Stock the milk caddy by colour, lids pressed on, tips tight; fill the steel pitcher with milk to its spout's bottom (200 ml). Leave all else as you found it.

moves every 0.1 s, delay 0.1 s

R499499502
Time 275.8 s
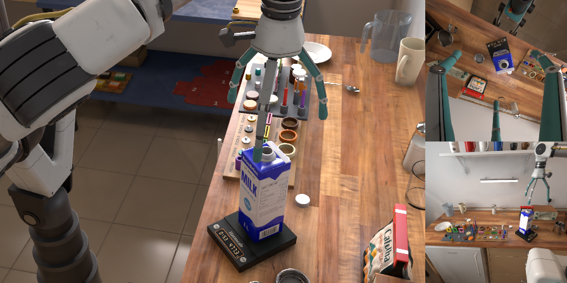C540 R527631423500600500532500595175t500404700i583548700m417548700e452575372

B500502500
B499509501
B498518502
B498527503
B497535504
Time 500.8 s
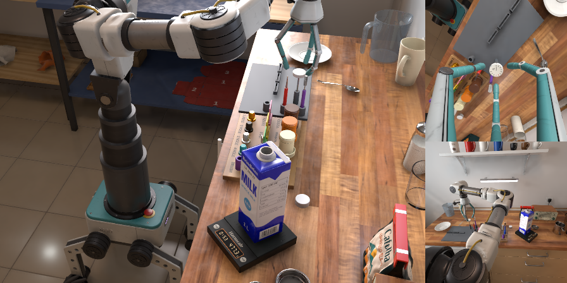C540 R565682553500600500600500494060t500464699i532518699m468518699e505620484

R499509502m504498500
R499513502t500504500i496498500
R499513502t500504500i496498500m504498500
R499509502t500504500i496498500m504498500
Rt500504500i496498500m504498500
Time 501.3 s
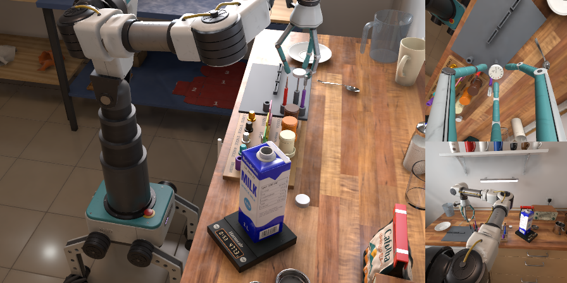C540 R565686554500600500600500494047t500470699i526515699m474515699e506622484

R499501501t500504500i496498500m504498500
Rt500504500i496497500m504498500
Rt500504500i496497500m504498500
Rt500504500i496498500m504498500
Rt500504500i496498500m504498500
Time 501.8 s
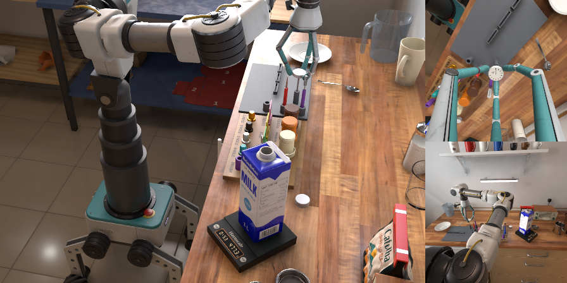C540 R565687554500600500600500494036t500476699i521512700m479513699e506623484

Rt500503499i496498499m504497499
Rt500508497i488493496m511493496
Rt500514495i480488492m519488493
Rt500516495i479488492m521488492
Rt500515496
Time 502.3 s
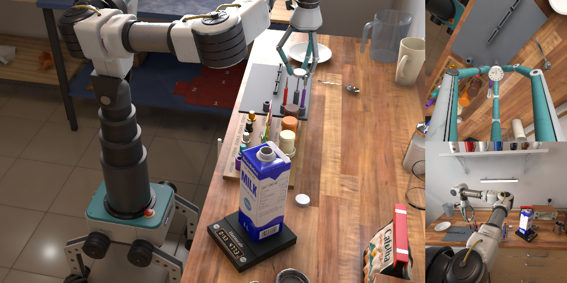C540 R565687554500600500600500494032t500478698i519511699m480512699e506623484

Rt500514496
hold
R499494502
R499485502
R499476502
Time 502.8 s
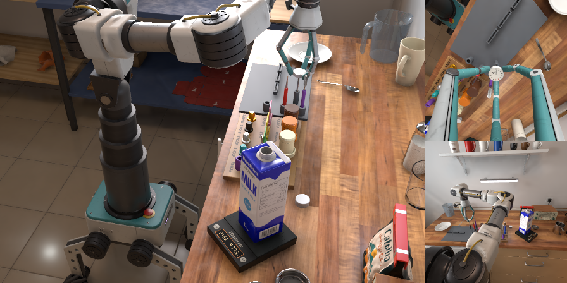C540 R565685554500600500600500494032t500478698i519511699m480512699e506622484

R499468501
R498462500
R498453498
R497447491e493474502
R494443479e484467493
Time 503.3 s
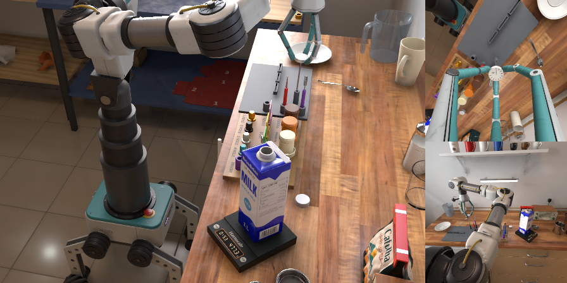C540 R565670553500600500600500494032t500478698i519511699m480512699e505615485

R491449463m521490493e476465482
R487461447e470474469
R485477437
R484492431
R484502429
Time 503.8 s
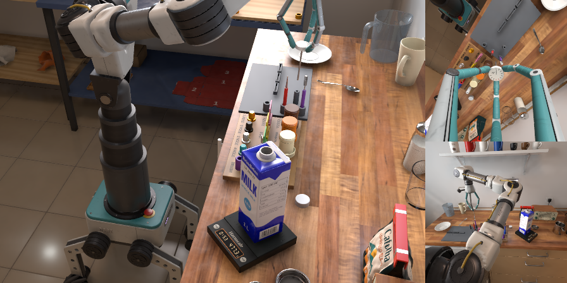C540 R560656533501600500600499494032t500478698i519511699m480512699e493607474

R483508429
R483510429e466516458
R483511430e463516460
R484511430e464516464
R483512430e463517466
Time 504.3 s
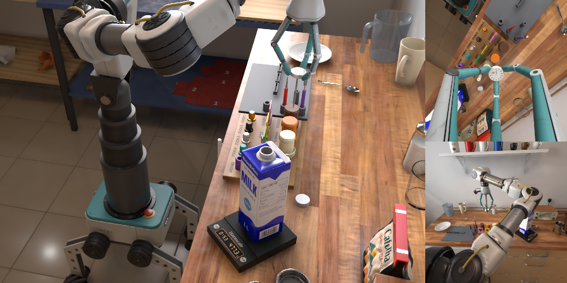C540 R554660504501600500600499494032t500478698i519511699m480512699e478613457

R484514431
R484517433
R486519443
R490521459
R494517476
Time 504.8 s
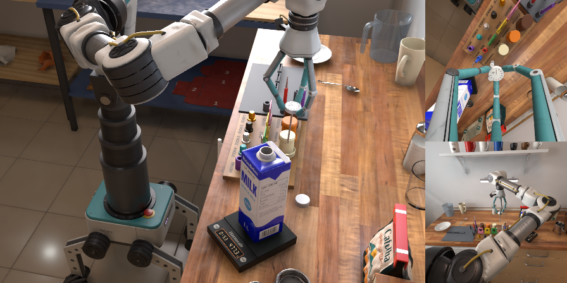C540 R548667479501600501600499494032t500478698i519511699m480512699e465620446

R497511490
hold
R499500501
hold
hold
